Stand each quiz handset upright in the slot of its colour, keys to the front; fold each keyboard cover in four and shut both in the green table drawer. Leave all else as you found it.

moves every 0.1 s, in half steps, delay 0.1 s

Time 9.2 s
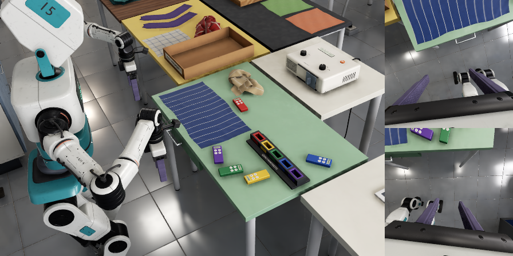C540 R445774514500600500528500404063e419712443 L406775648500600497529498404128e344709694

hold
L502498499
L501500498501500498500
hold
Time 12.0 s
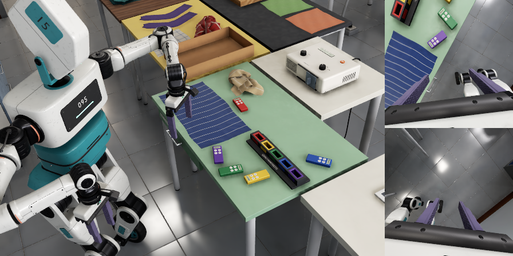C540 R402774452500600500457500410063e335712417 L463774578500600500457500410128e449709652

B525500520
B537501528
R504502500 B547502535
B555502542
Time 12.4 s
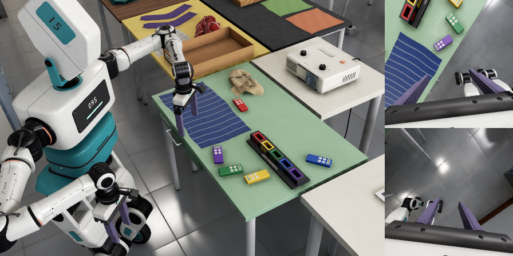C540 R420774451500600500463500407063e351712413 L472774581500600500463500407128e452709654

L501500502 B560502547
B563503549
R502500499 B564503549
B563503548
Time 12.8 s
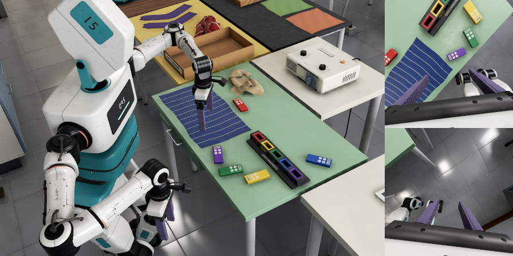C540 R459774452500600500476500403063e395712405 L491774588500600500476500403128e461709657

B558503545
L500500500 B551502540
B543501534
B533501526
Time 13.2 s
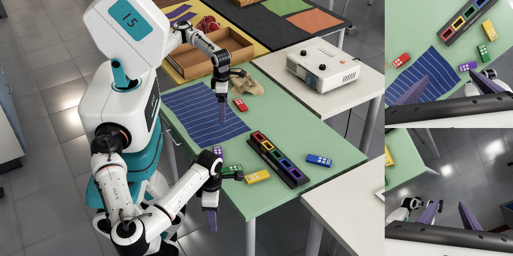C540 R494774458500600500489500401063e440713403 L509774598500600500489500401128e469709662

B521501517
R496498498 L498500498 B509500507
L498498498
hold
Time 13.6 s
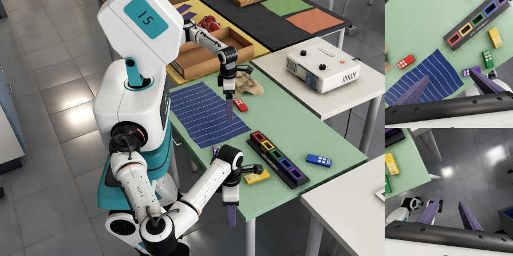C540 R505774461500600500494500400063e457712404 L514774601500600500494500400128e473709664

hold
hold
hold
hold
L501524452499494518460
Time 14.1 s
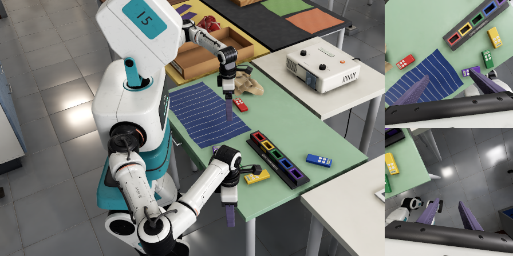C540 R505774461500600500493500400063e456712403 L514774601500600500493500400128e473709664

L502550406496490536460
L503560386497488542460
L501556386497488542500
L501554386496488540460e583542389
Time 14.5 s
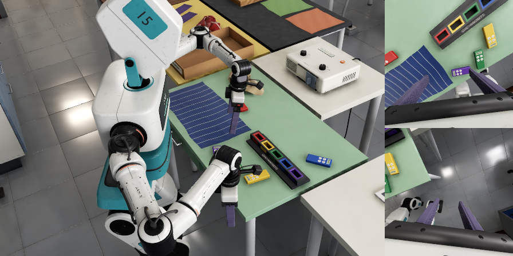C540 R505774461500600500493500400063e456712403 L514782585479598498500498400120e490714651

L503554388498488540464e569546382
L503552390498488540500e555550376
L502550396498490540500
L502534426500494526500
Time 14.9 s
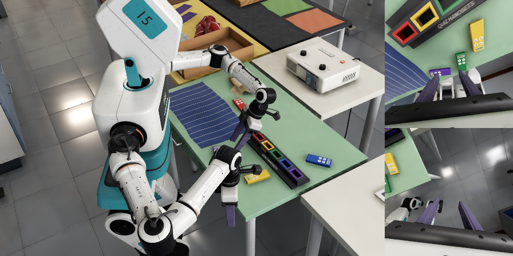C540 R505774461500600500493500400063e457712404 L515794560449586494509499400062e506724624

L502518464501496510500
L501506490
L502502498
hold
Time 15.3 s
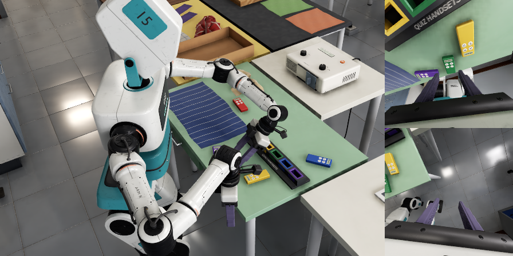C540 R505774461500600500494500400063e457712404 L515798550439579493513501401062e509730611

hold
hold
L500524500500498500500
L500548498500494500500
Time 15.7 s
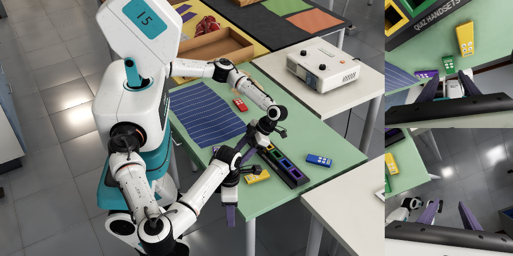C540 R505774461500600500494500400063e456713403 L515799550439579492513500401062e509730611

L498556498500492500500
L500548498500494500490
L500536500
L500526500
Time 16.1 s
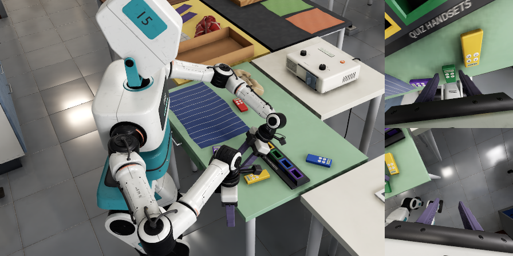C540 R505774461500600500493500400063e456713403 L515810549439579490517500402062e507735609

L500514500
hold
hold
L500504500500500498478
hold
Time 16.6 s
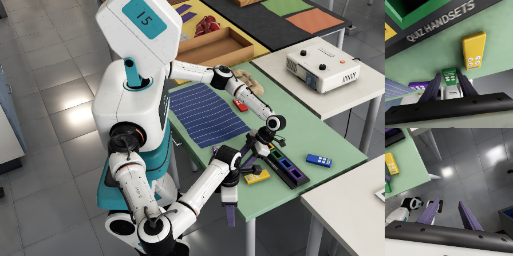C540 R505774461500600500493500400063e456712404 L515812549439578489517500402052e507736608

L500504500
hold
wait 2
L502468500e507480510
L508434502502500498500e509460519
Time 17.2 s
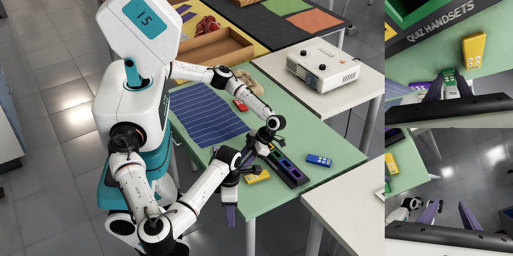C540 R505774461500600500493500400063e456713403 L515812549439579489517500402039e507736609

L520432505509498483500
L533452508518496467500
L545468513523494457500
L553474515525494450500
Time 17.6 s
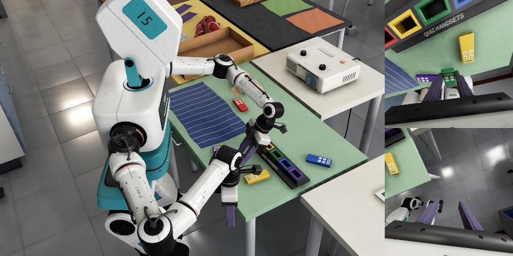C540 R505774461500600500494500400063e456713403 L521799551455589496520506402039e509727614

L557476515525494448500
L559474512525494446500
L559472512521494447500
L557470513521494445500e505458490
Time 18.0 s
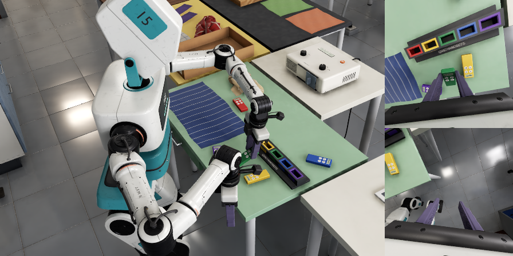C540 R505774461500600500493500400063e456713403 L533793554493599513529514405039e510716614

L557470515519492445500e505458486
L559468512517494445500
L559466512517494443500
L555464513515494443500
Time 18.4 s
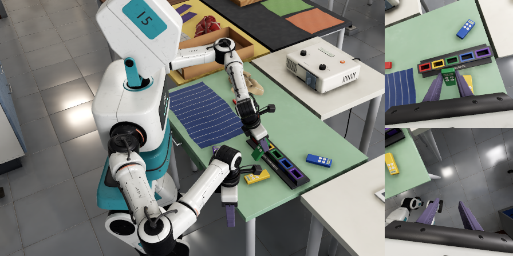C540 R505774461500600500493500400063e456712403 L546787557533591526539512409039e512708612

L555464511513496443500
L553468511511496445500
L538490506507498457500e504504470
L520514503505500476500
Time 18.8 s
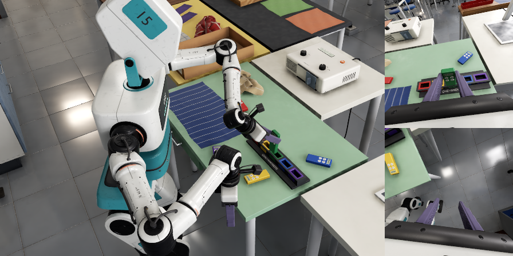C540 R505774461500600500494500400063e456712403 L557780559565568535545502411039e512706606

L510518503503500490500
L502516502
L500508500500500500500
hold
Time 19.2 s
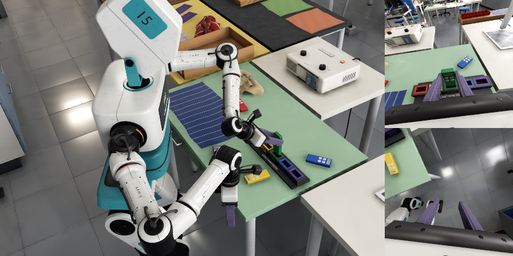C540 R505774461500600500494500400063e456712403 L559783559570562536546500411039e513708602

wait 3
L498502502
L496504502
L494506502
L496508502
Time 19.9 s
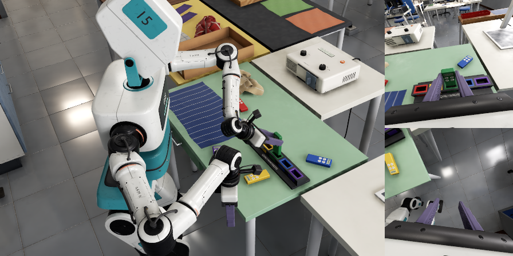C540 R505774461500600500493500400063e456712403 L559784560570562536546500411039e513709603

L500508500
L500510500
L500512500
L500512500
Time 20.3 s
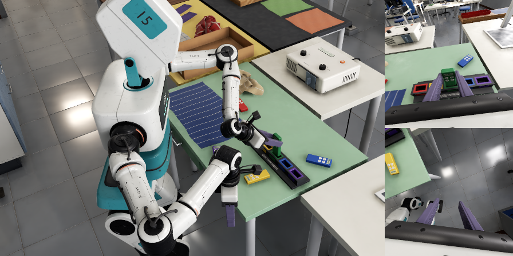C540 R505774461500600500493500400063e456712403 L558786560570562536546500411039e513710603

L500510500
L500512500
L500508500
hold
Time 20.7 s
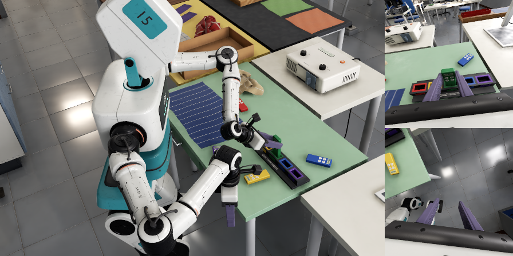C540 R505774461500600500493500400063e456712403 L559788560570562536546500411039e513712602

hold
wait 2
L498512498
L498522498
L500522500
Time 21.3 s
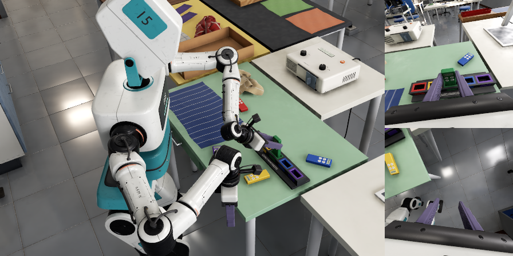C540 R505774461500600500493500400063e456712403 L559789560570562536546500411039e513713602

L500514500500500500513
L498508500
hold
hold
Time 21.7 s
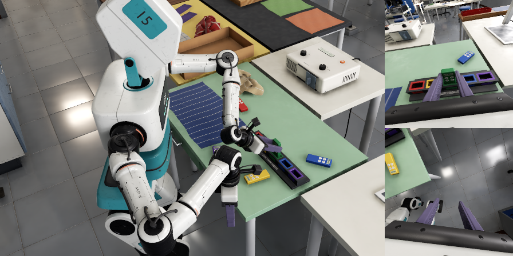C540 R505774461500600500493500400063e456712403 L559793560570561536546500411039e513715601

hold
hold
L486474493e502480498
L471450486498500500500e502470500
